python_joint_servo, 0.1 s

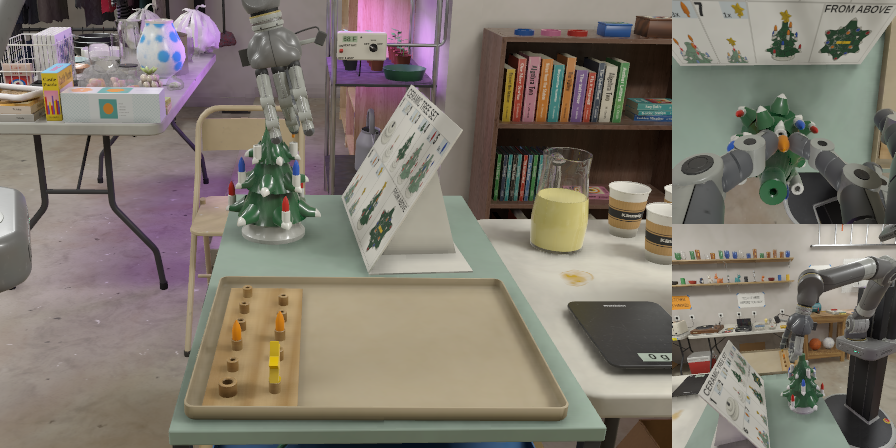R joints -65 39 -68 88 7 77 85, 652 158 234, 21 -14 -97, -35 -94 6, 8, tips 0 -17 176, 30 95 176, 0 14 178, -30 95 177. Torso joints 673. Base. Camera 193 -1164 555, 36 86 -36, 92 -38 2
arm.servo_j([-1.131, 0.679, -1.182, 1.529, 0.128, 1.341, 1.478])
arm.gripper.move(0.008)
arm.move_thumb(0.000, -0.017, 0.176)
arm.move_index(0.030, 0.095, 0.176)
arm.move_middle(0.000, 0.014, 0.178)
arm.move_ring(-0.030, 0.095, 0.177)
torso.move(0.673)
base.move(0.000, 0.000, 0.000)

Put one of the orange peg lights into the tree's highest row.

arm.servo_j([-1.130, 0.679, -1.180, 1.529, 0.134, 1.341, 1.481])
arm.gripper.move(0.000)
arm.move_thumb(0.000, -0.010, 0.173)
arm.move_middle(0.000, 0.001, 0.173)
